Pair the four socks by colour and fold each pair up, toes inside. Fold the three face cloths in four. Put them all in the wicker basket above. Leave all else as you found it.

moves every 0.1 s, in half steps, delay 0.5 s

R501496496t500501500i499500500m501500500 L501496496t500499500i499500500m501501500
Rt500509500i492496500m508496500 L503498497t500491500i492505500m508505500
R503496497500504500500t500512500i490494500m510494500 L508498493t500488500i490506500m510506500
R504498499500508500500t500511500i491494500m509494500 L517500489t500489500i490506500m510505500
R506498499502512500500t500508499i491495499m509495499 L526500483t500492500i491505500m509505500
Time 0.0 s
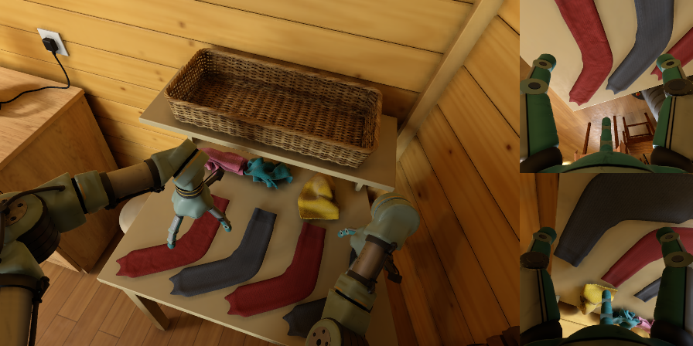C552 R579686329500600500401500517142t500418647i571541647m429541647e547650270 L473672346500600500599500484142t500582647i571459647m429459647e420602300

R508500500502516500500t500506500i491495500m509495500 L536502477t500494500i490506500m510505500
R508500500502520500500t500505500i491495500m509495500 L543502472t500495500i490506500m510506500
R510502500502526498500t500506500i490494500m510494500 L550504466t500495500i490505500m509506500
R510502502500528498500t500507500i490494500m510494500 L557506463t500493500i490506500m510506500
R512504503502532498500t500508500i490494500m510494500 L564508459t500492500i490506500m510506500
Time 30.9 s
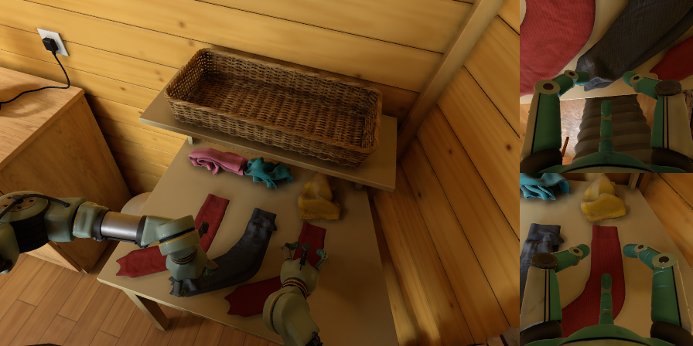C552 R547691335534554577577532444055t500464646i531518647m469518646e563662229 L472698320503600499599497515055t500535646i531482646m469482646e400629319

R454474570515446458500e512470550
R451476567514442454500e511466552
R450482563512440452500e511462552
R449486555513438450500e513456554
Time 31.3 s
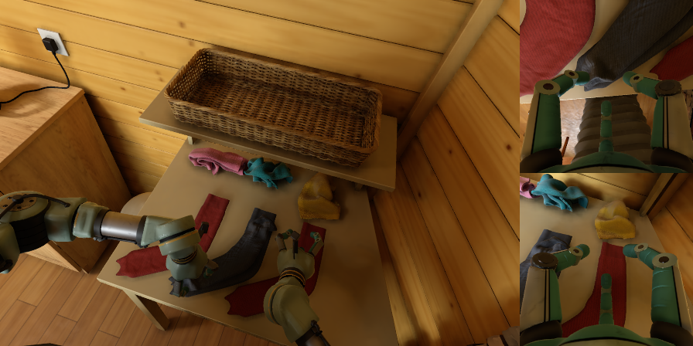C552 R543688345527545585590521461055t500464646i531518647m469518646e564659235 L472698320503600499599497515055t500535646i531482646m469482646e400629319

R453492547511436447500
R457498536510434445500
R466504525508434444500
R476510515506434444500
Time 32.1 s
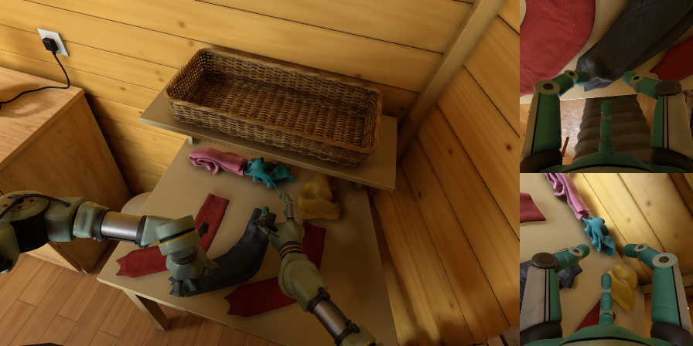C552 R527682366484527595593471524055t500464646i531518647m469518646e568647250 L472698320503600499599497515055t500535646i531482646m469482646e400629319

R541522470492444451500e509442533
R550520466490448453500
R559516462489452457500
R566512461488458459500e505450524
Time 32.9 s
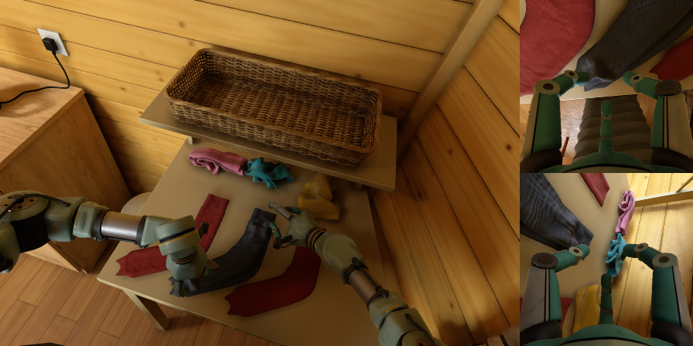C552 R530690364447550568526433570055t500464646i531518647m469518646e573628261 L472698320503600499599497515055t500535646i531482646m469482646e400629319

R550494468490480479500e499474514
R540494474491484484500e497480516
R529494480494490489500e497488512
R517494487495494493500
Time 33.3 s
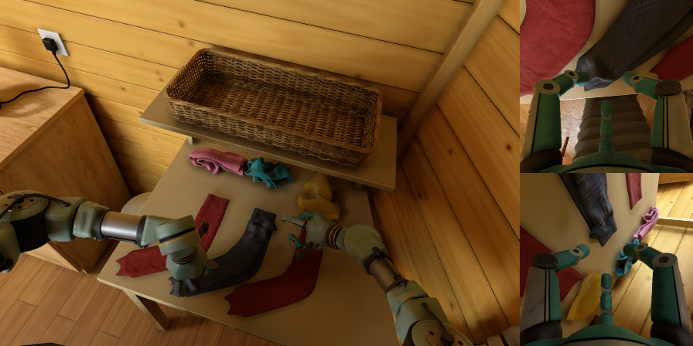C552 R541693357446566552494436576055t500464646i531518647m469518646e575620264 L472698320503600499599497515055t500535646i531482646m469482646e400629319

hold
R501496496
hold
hold
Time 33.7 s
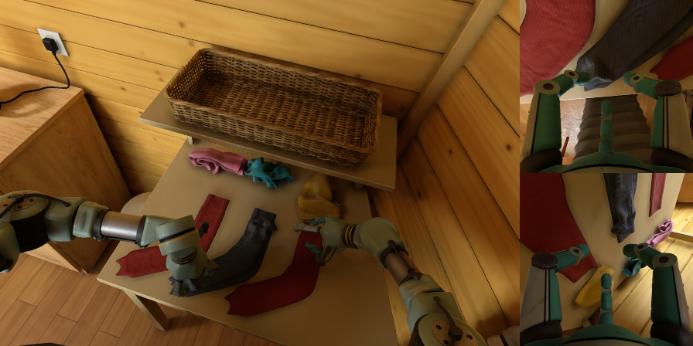C552 R550693352449576540477442578055t500464646i531518647m469518646e575615265 L472698320503600499599497515055t500535646i531482646m469482646e400629319

hold
hold
hold
R497496497
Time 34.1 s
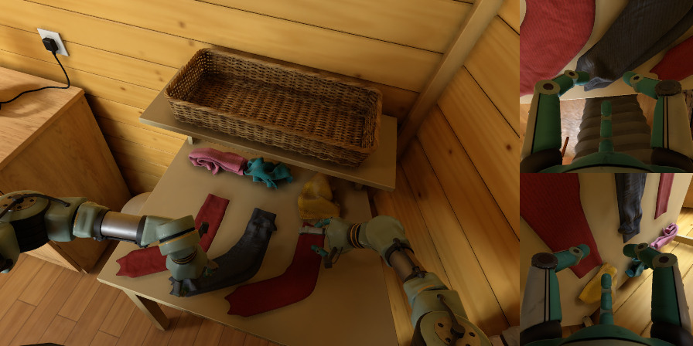C552 R553693350450578537473445579055t500464646i531518647m469518646e576614265 L472698320503600499599497515055t500535646i531482646m469482646e400629319

R495496497
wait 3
R498496498498500498500t500505500i496497500m504498500 L503498497t500496500i496502500m504502500
R498496498497500495500t500506500i496498500 L510498494t500492500i494504500m507504500
R497496497494498490500t500509497i488493496m512493496 L521498490t500491498i489507497m511506497
R496498499491498486500t500502500i497499500m502499500e488496516 L531498488t500498500i499501500m501501500
R496500499488498479500t500503501i497498501m503499501 L542498485t500497501i497501501m502502501
R498500500485498476500i499499502m501500502 L551498480i499501502m501501502
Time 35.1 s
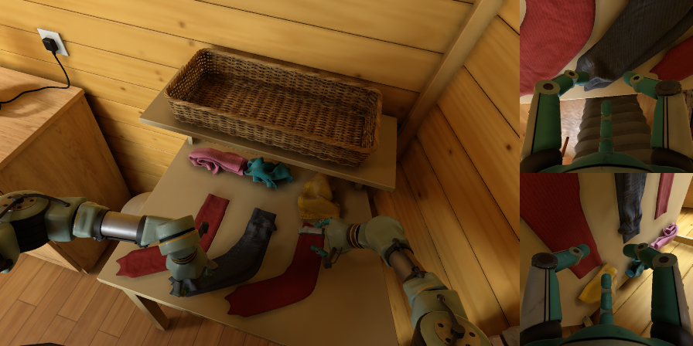C552 R553693350450578538473445579055t500464646i531518647m469518646e576614265 L472698320503600499599497515055t500535646i531482646m469482646e400629319

R498500500484498472500t500502500i499499500m501499500 L558498478
R498502500482498470500t500515494i481489491m518489491 L565498475t500487495i483510493m517509493
R496504499480498467500t500501500i498499500m501499500 L567500476t500499500i499500500m501500500
R498504500479498467500t500508497i490494496m510494496 L569500476
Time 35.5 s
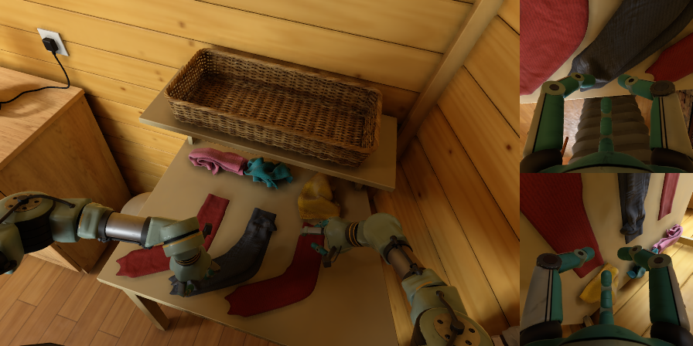C552 R553693350453581535470448580037t500472645i523513645m477513645e575613266 L475698319503600499599497515038t500527645i523487645m477487645e403629318

R498504500479498467500t500494503i508505504m492504504 L567500476t500506502m493496503
R500504500480498467500 L566500477
R498506500480498469500 L560500478
R498506500482498470500m497502501 L553500481
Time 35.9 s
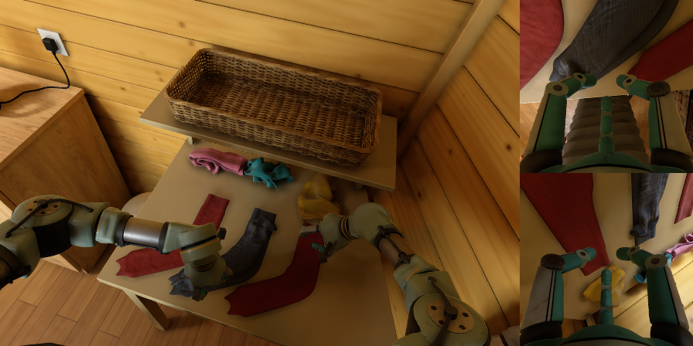C552 R553694350465590527462460584028t500477645i519511645m481511645e573609271 L484698316503600499599497515028t500523646i519489646m481489646e413629317

R498508500485500474500 L542500485
R498510498487500477500 L534502487
R498510498491500484500 L524506491
R498510500492498488500 L518510494
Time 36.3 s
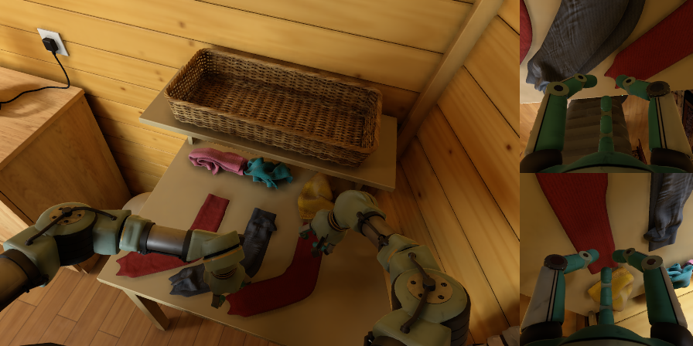C552 R554696350482597515456478587027t500477646i518510646m481510645e567605278 L496699313503600499599497515033t500525646i521488647m479488647e424629313

R500514498 L513516497
R498518498 L509520496
R500522498 L507522495
R498524498 L505520495
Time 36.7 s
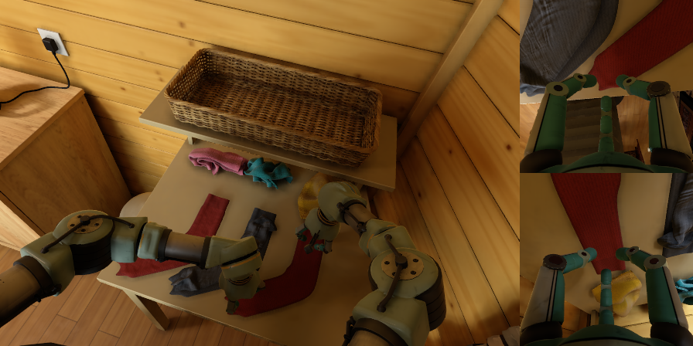C552 R555698350498600506453494588033t500475647i521512647m479512646e560603285 L504700310503600499599497515033t500525646i521488647m479488647e432629309

R498522500 L502518498
R498522498 L500516498
R498520500 L498516500
R498518498 L498516498
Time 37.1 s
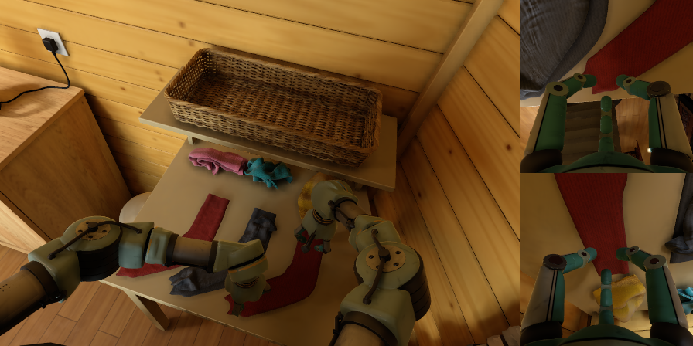C552 R555701350503600502452499588033t500475647i521512647m478512646e557605287 L507702310503600499599497515034t500525646i521488647m479488647e436631307

R497516497 L498516498
R497514497 L498514498e505518487
R497512497 L498512498
R498512498 L498510498
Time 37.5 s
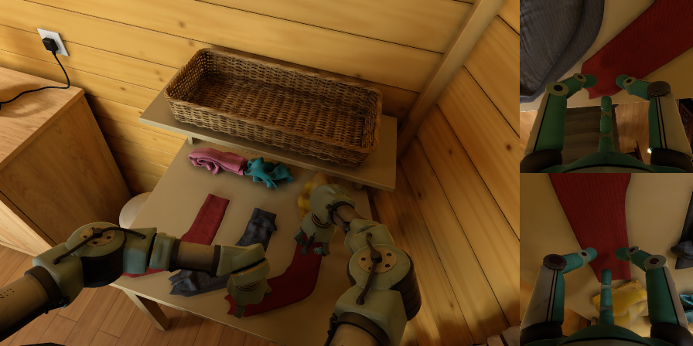C552 R555705350503600502452499588033t500475647i521512647m478512646e555609288 L508706309503600499599497515034t500525646i521488647m479488647e437633305

R498508498
R497504497 L498502500
L497502497
Ri501501500 Li501500500
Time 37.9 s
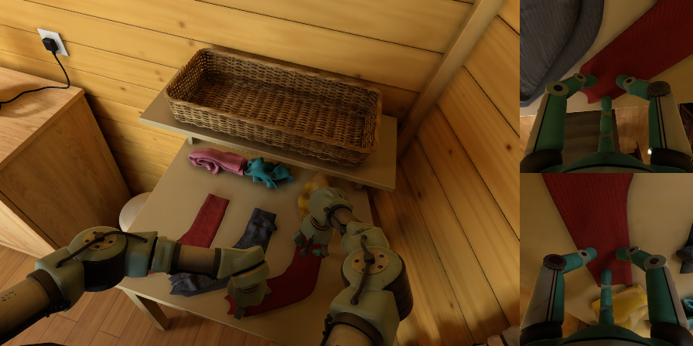C552 R555709350502600502452499588033t500475647i521512647m478512646e554612288 L508709309503600499599497515034t500525646i521488647m479488647e438635304

hold
Rt500499500
hold
hold
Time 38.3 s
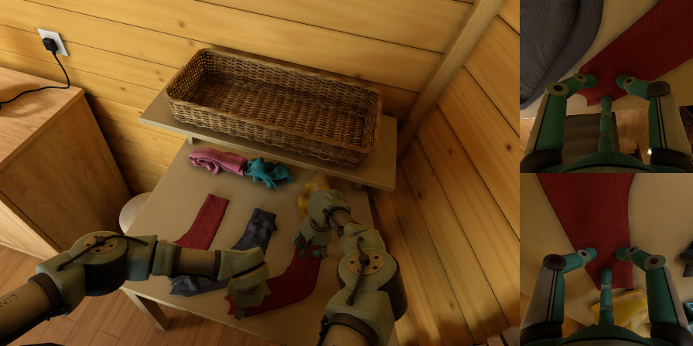C552 R555711351502600503452499588033t500475647i521512647m478512646e553614289 L508711309503600499599497515033t500525646i521487647m479488647e438636303

Rt500505500i497498500m504498500 Lt500496500i497502500m504502500
hold
Rt500505500i497498500m504498500 Lt500495500i497502500m504502500
Rt500505500i497498500m504498500 Lt500495500i497502500m504502500
Rt500505500i497498500m504498500 Lt500495500i497502500m504502500
Rt500504500i497498500m504498500 Lt500495500i497502501m504502500
Rt500504500i497498500m504498500 Lt500495500i497501501m504502500
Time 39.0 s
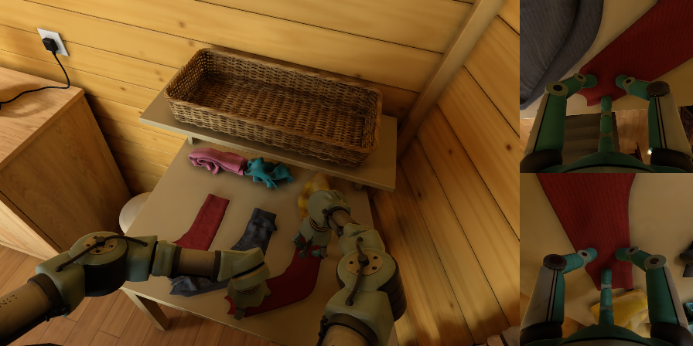C552 R555711351503600503452499588030t500477646i520511646m480511647e553614289 L508711309503600499599497515030t500523646i520488646m480488646e438636303

Rt500504500i497498500m504497500 Lt500495500i497502500m503502500
Rt500504500i496498500m505497500 Lt500495500i496502500m503502500
Rt500504501m505497500 Lt500495500i496502500m504502500
Rt500504500i496498500m505497499 Lt500494499m504502500
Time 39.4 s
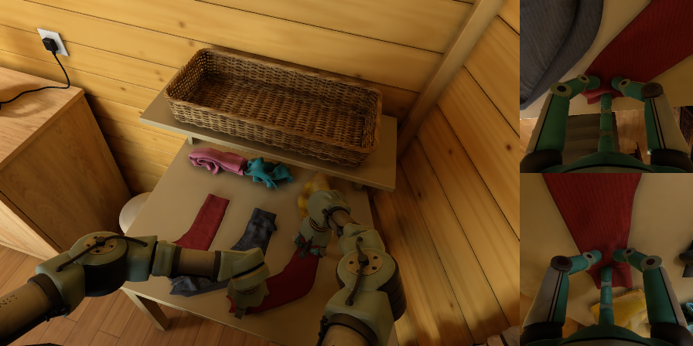C552 R555711351502600503452499588019t500484646i516509646m484509647e553614289 L508711309503600499599497515020t500517647i517491646m485491646e438636303

Rt500505500i496498500m505497499 Lt500494499i496502500m504503500
Rt500506499i496498500m505497499 Lt500494500i496502500m504503500
R499500496t500506500i495498500m505497500 Lt500498500i496503500m504503500
Rt500500499i495497499m506496499 Lt500499499i495503500m505504499
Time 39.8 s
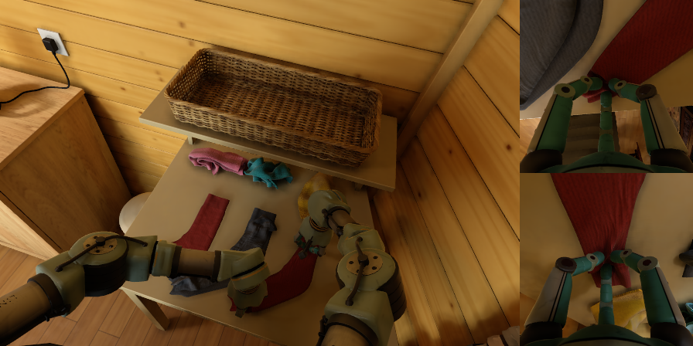C552 R555711351502600503452499588010t500488646i513507646m489506647e553614289 L508711309503600499599497515011t500512647i513493646m489493646e438636303

Ri494496499m502498498 Li494504499m502502499
Ri494496499 Li494504499
Ri494496499 Lt500491496i491505495m510506495
Rt500507497i492495495m509494495 Lt500478487i476514481m526515481
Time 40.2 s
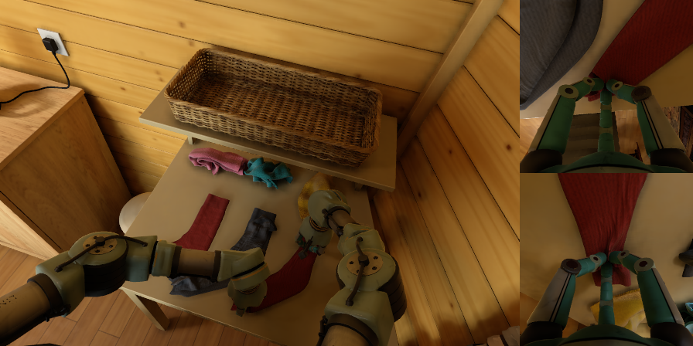C552 R555711351503600503452499588004t500492648i510506647m491506648e553614289 L508711309503600499599497515005t500509648i511494647m491494648e438636303

Rt500521488i476486481m525485482 Lt500468476i465520464m538521463
Rt500532477i465480463m536479465 Lt500465472i461522457m541523456
Rt500535473i462477457m538477458
Rt500534474i463477458m537477459 Lt500466473i462522458m540523457
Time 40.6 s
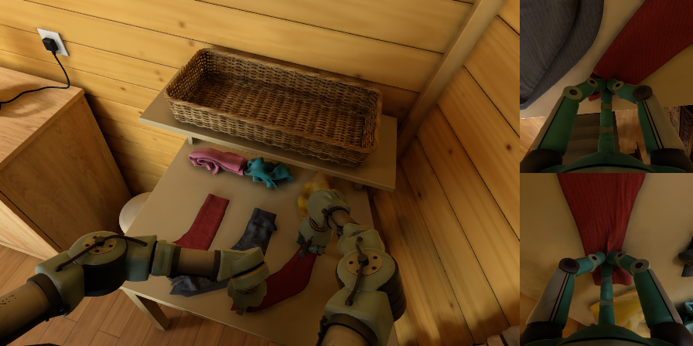C552 R555710351502600503452499588003t500490647i507504648m492505647e553614289 L508710309503600499599497515004t500510648i508496648m491495648e438636303

hold
hold
hold
hold
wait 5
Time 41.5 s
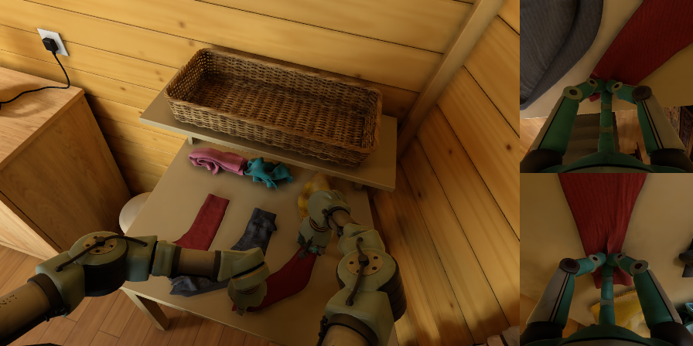C552 R555711350502600503452499588000t500491646i505505647m495505646e553614289 L508711309503600499599497515001t500508647i507496647m492496647e438636303

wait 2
R501498496 L497500497
R501496496 L497498497
R499492496 L496492499
R499484496 L496486499
R498478498 L496480499
R497472497 L497476497
R495470497 L495472497
R491466496 L491468496
R487462495 L486462497
R483454494 L480454496
R477448493 L477450495
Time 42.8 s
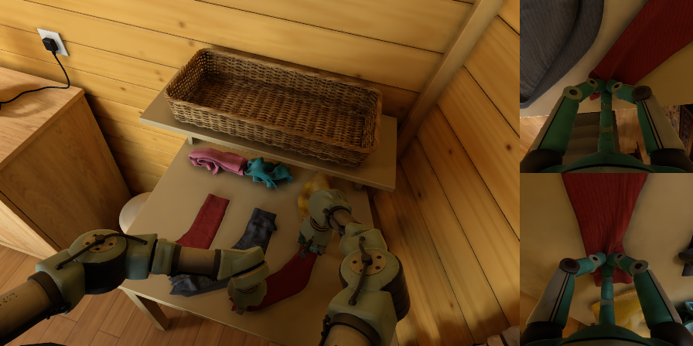C552 R555709350502600503452499588000t500491646i505505647m495504646e554613288 L508709309503600499599497515001t500508647i507496647m492496647e437635303

R471442494 L471446494
R467442491e512472492 L469444493
R467442491 L467442491
R469446491 L467446493
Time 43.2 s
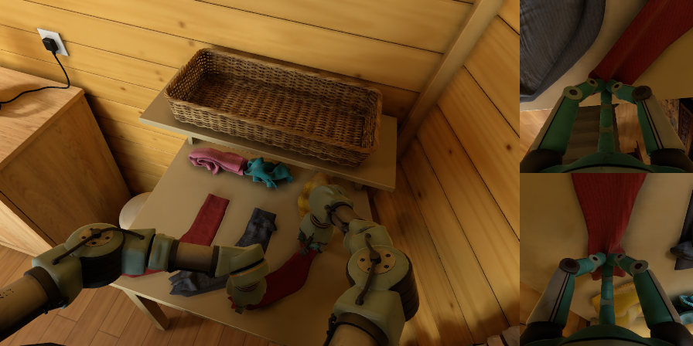C552 R554705350503600503452499588000t500491646i505505647m495504646e556609288 L507705309503600499599497515001t500508647i507496647m492496647e436633306

R471450494 L469450491
R475458495 L473460494
R479468493 L480468496
R487478495 L486478497
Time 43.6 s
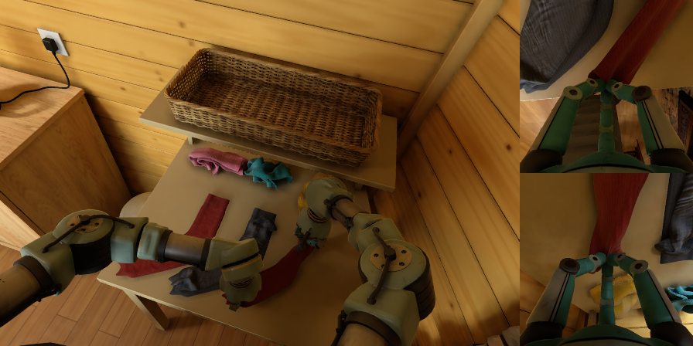C552 R550696350503600503452499588000t500491646i505505647m495504646e558602287 L503697308503600499599497515001t500508647i507496647m492496647e431628310

hold
R497492497
hold
hold
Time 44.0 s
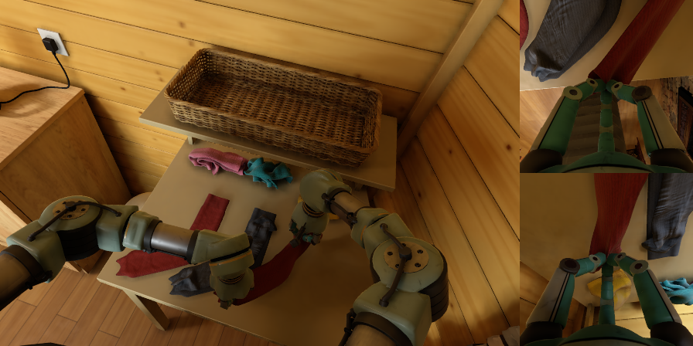C552 R546689349503600503452499588000t500491646i505505647m495504646e560597286 L498689307503600499599497515001t500508647i507496647m492496647e427624314

hold
hold
hold
L496498499
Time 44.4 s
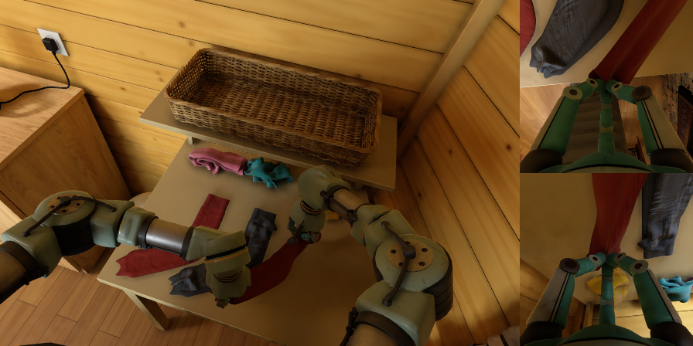C552 R544686348503600503452499588000t500491646i505505647m495504646e560595286 L497686307503600499599497515001t500508647i507496647m492496647e425622315

hold
hold
hold
hold
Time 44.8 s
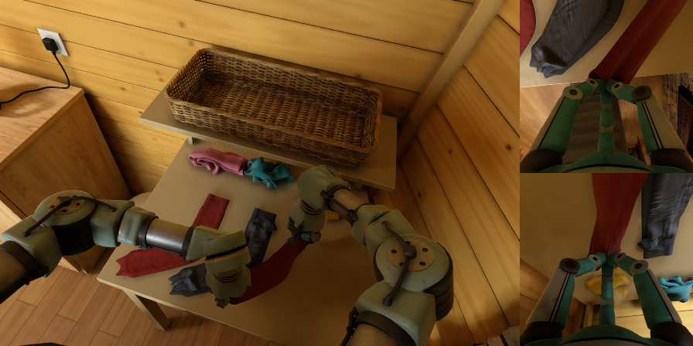C552 R544686348503600503452499588000t500491646i505505647m495504646e560595286 L497686307503600499599497515001t500508647i507496647m492496647e425622315

hold
hold
hold
hold
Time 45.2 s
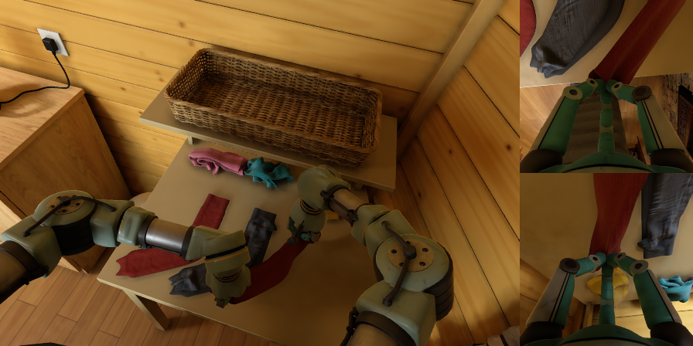C552 R544686348503600503452499588000t500491646i505505647m495504646e560595286 L497686307503600499599497515001t500508647i507496647m492496647e425622315

hold
hold
hold
R492496500502500500500 L492496500
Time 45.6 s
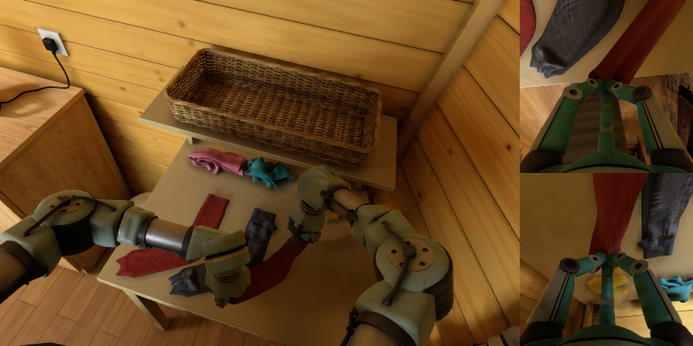C552 R544686348503600503452499588000t500491646i505505647m495504646e560595286 L497686307503600499599497515001t500508647i507496647m492496647e425622315

R485496503 L485496503
R472496508504500501500 L472496508
R459496512505500503500 L459498512
R446498515507500504500 L445498517
R435498519507500506500 L434498521e439508516
R426498523509500506500 L425498525
R419498525509500506500e461504528 L416500527
R412498528511500506500e456504532 L412500530
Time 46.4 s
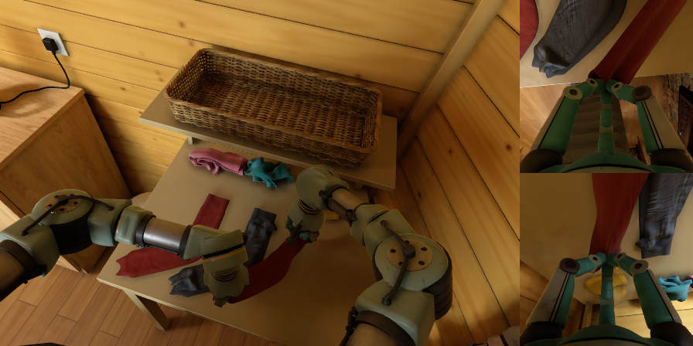C552 R543686349502600503452498588000t500491646i505505647m495504646e559595286 L495686308503600499599497515001t500508647i507496647m492496647e424622316

R407498531511500506500 L407500531
R405498531511500506500 L405498533
R403498532510500508500 L403498532
R407498531511500506500 L405498533
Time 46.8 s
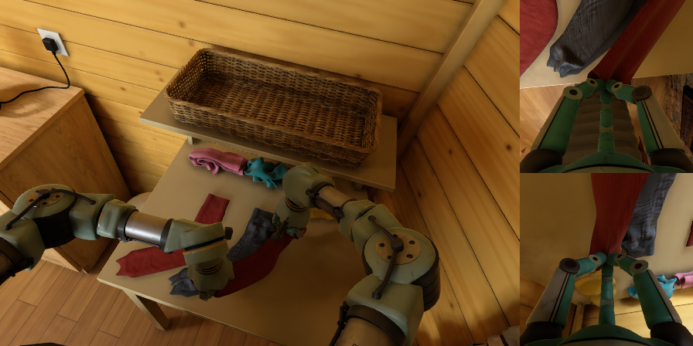C552 R533686352499600507453493588000t500491646i505505647m495504646e556596289 L485686311503600499599497515001t500508647i507496647m492496647e414623319

R410500530511500506500 L409500532
R414500529509500506500 L414500530
R420500528507500506500 L420500528
R429498524505500503500e444514525 L429500526
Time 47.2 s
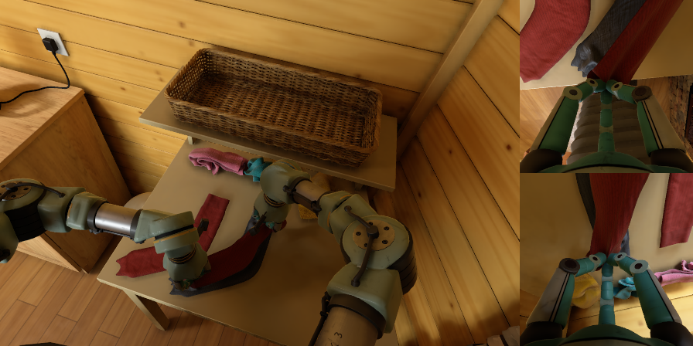C552 R518687358496599513453486587000t500491646i505505647m495504646e549596293 L471687317503600499599497515001t500508647i507496647m492496647e399622321

R440500522e444514523 L440502522
R449504518504500501500e449512520 L449506520
R458510515 L456510515
R463516512 L462516514
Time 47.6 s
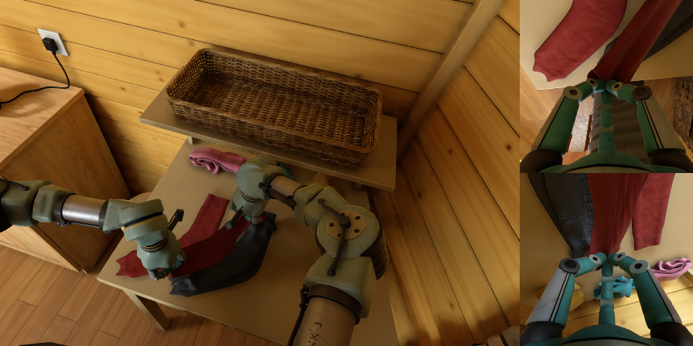C552 R503687364492598519454480586000t500491647i505504647m495504646e541598298 L456687322503600499599497515001t500508647i507496647m492496647e384621321

R465520513 L466522515
R469526512 L468528514
R471532510 L471532512
R476532509 L473532511
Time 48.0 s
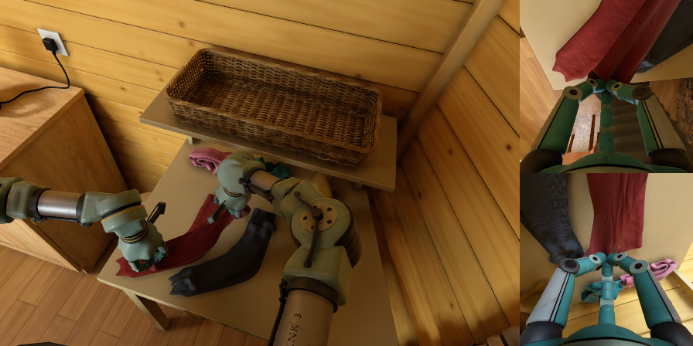C552 R492687368490597521454477586000t500491647i505504647m495504646e533599302 L445687327503600499599497515001t500508647i507496647m492496647e374619320

R476530507 L476532507
R480526506 L480528506
R483524504 L483526502
R487524503 L487524503
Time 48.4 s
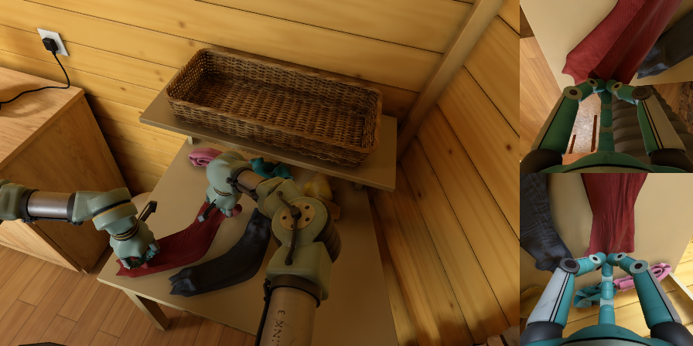C552 R486691371490597521454477586000t500491647i505504647m495504646e526603304 L439691329503600499599497515001t500508647i507496647m492496647e369621318

R489524502 L487524501
R492524500 L489522502
R492520500 L489522502
R492518500 L492520500
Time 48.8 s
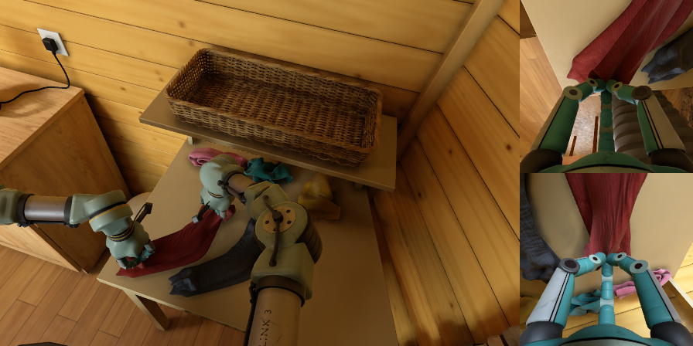C552 R482697372490597521454477586000t500491647i505504647m495504646e520608305 L435697331503600499599497515001t500508647i507496647m492496647e366623316

R492518500 L490518500
R490516500 L490516498
R490516498 L490516500
R488516497 L490516498
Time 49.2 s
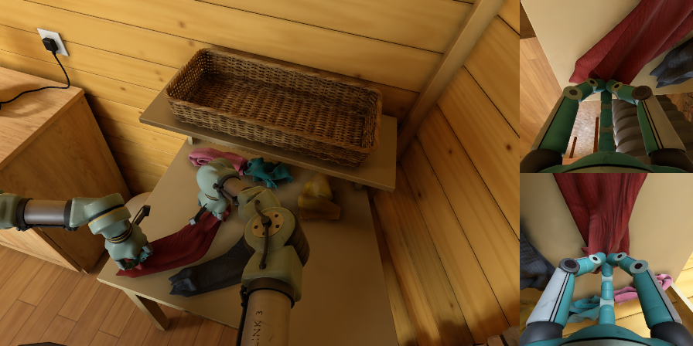C552 R480701373490597521454477586000t500491647i505504647m495504646e516613305 L432701332503600499599497515001t500508647i507496647m492496647e365626315

R492514498 L490516500
R490512498 L492514498
R493510496 L492512498
R495508497 L494508499
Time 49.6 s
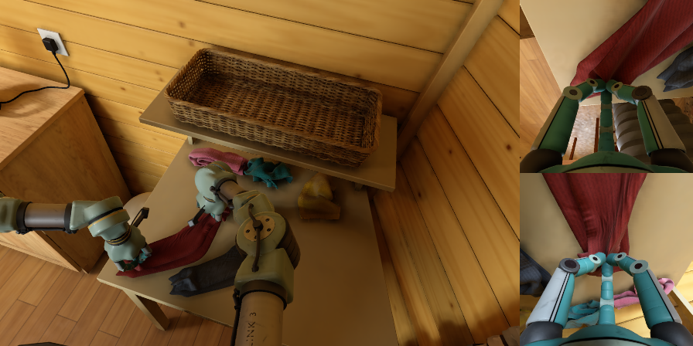C552 R479705374490597521454477586000t500491647i505504647m495504646e513616304 L431705333503600499599497515001t500508647i507496647m492496647e364627314

R497504495 L496506499
hold
L498500498
hold
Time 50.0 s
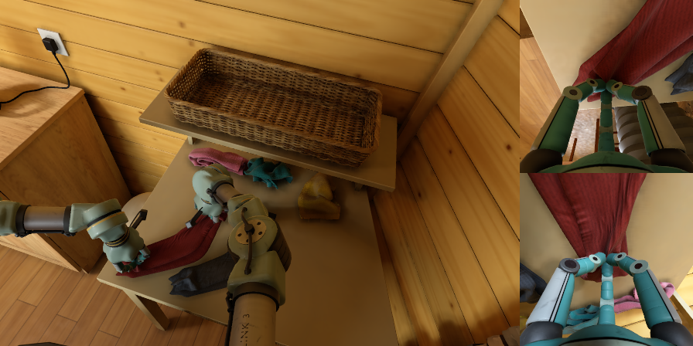C552 R477708375490597521454477586000t500491647i505504647m495504646e510619304 L429708333503600499599497515001t500508647i507496647m492496647e363629313

R501498496
hold
hold
hold
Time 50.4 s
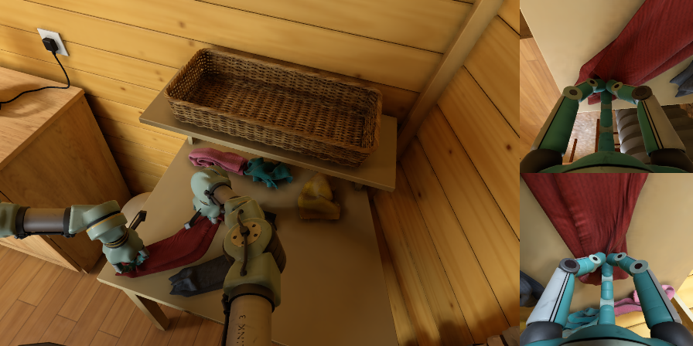C552 R476709375490597521454477586000t500491646i505504647m495504646e508621304 L428709333503600499599497515001t500508647i507496647m492496647e362630313

hold
hold
L503498497
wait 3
Rt500533474i463478459m536477460 L502498498t500467474i462522459m539523458
Rt500521484i474484474m526484475 Lt500479484i473515474m528516474
Rt500497496i500499493m499499494 Lt500506497i500500494m501500494
Rt500479500i521511500m479511501 Lt500526500i521488500m479488500
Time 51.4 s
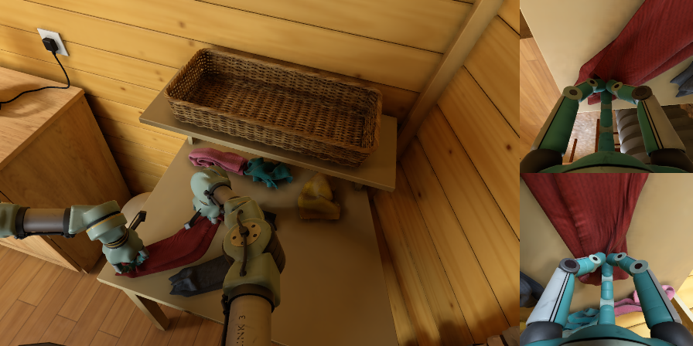C552 R476709375490597521454477586000t500491646i505504647m495504646e508621304 L428709333503600499599497515001t500508647i507496647m492496647e362630313

Rt500475501i525513501m474513502 L500498498t500529501i525485501m475485501
Ri522512504m477513504 Lt500524501i524486502m477486502
Rt500487501i510506501m490506501 Lt500508501i511493501m490494501
Rt500491502i502502501 Lt500500501i503498500m496497500
Rt500492502 Lt500499500i498501500m501501500
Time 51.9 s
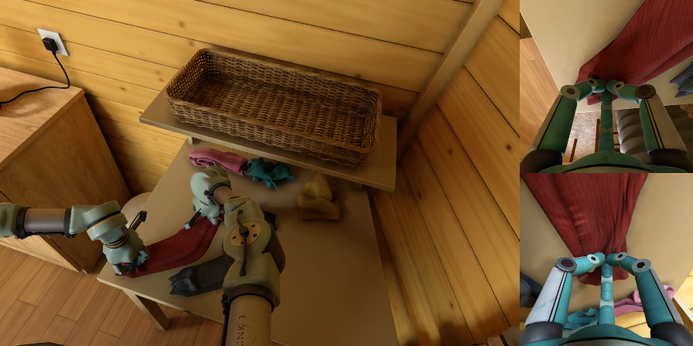C552 R476710375490597521454477586001t500489644i506504643m494504643e508621304 L428710333503600499599497515004t500511644i508496644m491496644e363630313

Rt500493502m501499500 Lt500491498i487507497m512507497
Ri500499500 L502500498t500485495i480511493m520512493
Rt500494502 Lt500489497i486508496m515508496
Rt500494503 Lt500495499i495503499m506503499
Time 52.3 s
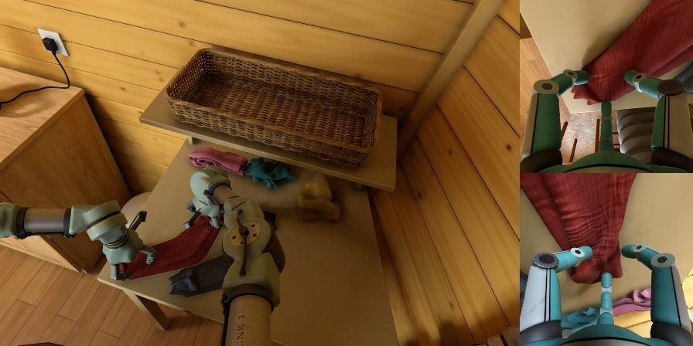C552 R476709375490597521454477586050t500468645i529517646m471517646e508621304 L428710333503600499599497515058t500538647i532482646m469482646e362630313

Lt500500501i501499502m499499502
Lt500501502i503499503m497499503
Rt500495502 Li503498503m497498503
R501502494
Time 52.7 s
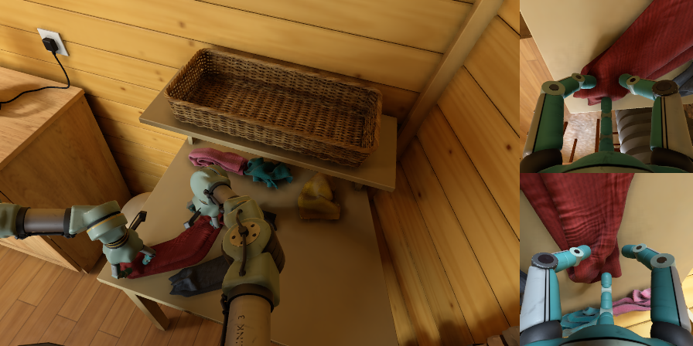C552 R476709375490597521454477586051t500466646i529517647m472516646e508621304 L428710333503600499599497515029t500526644i518489642m482490642e363630313

hold
R501500494 Lt500500501
Rt500495501 Lt500501501i501500501m499500501
hold
R501500494
R501496494
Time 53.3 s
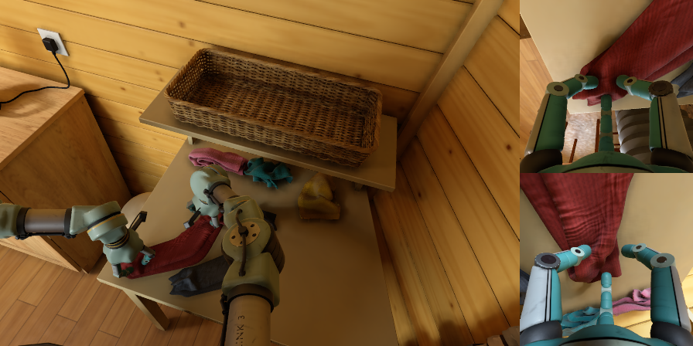C552 R475708375491597521454477586050t500466647i529516647m472516646e508621304 L428710333503600499599497515030t500525645i519489645m482489645e363630313

R504492493
R504484493t500496500 L500496498
R506474491 L500494498
R506464489t500499500 L501490496
R509456488t500503500e523466507 L499482496
R509452486t500504499e523460507 L499476496
R511454486t500504499 L498472498t500503500i505497500m494497500e498494502
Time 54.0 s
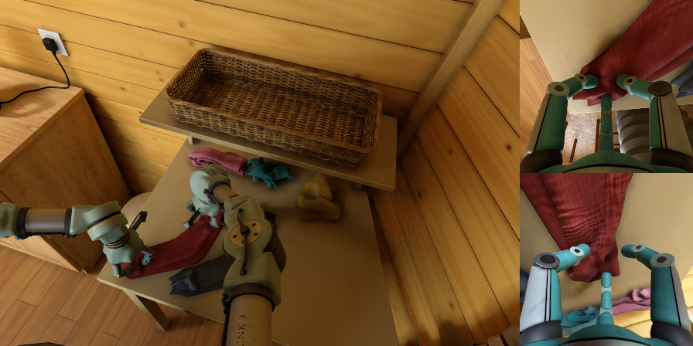C552 R475708375490597521454477586052t500464648i529516647m472516646e508620304 L428710333503600499599497515031t500526646i520489646m481489646e363630313

R512458484 L498472498t500510500i511493500m488493500
R516464481 L498476498
R521470478498500500500 L498480498
R529472471 L498486498
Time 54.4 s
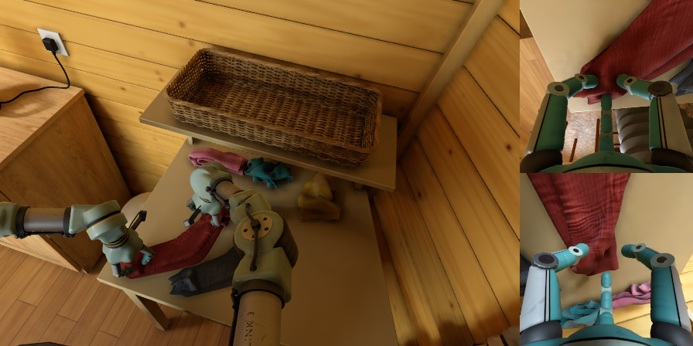C552 R476703373490597521454477586052t500464647i529516647m472516646e513616305 L428709333503600499599497515031t500526646i520489646m481489646e362629313

R538476465496500499500 L497490497
R548474459496500499500 L493494496500500498500
R555476453495500497500 L491494496
R562476448495500497500 L487496495503500497500
